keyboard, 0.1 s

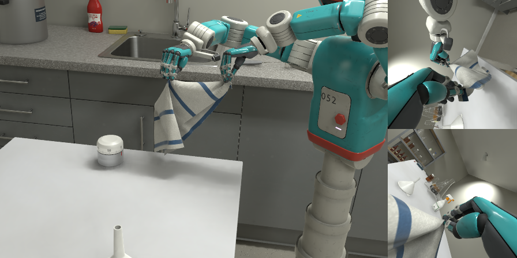R -40 318 933, -30 79 -54, -39 -61 -69, 0, tips 8 26 81, 14 30 82, 3 29 82, -8 28 80, -18 30 72. L 89 316 931, -28 92 -28, 95 24 -17, 0, tips 12 -27 83, 15 -34 83, 5 -31 84, -8 -28 80, -18 -30 72. Camera 1452, 2 43 90, 100 -4 0

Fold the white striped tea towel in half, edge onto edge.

-
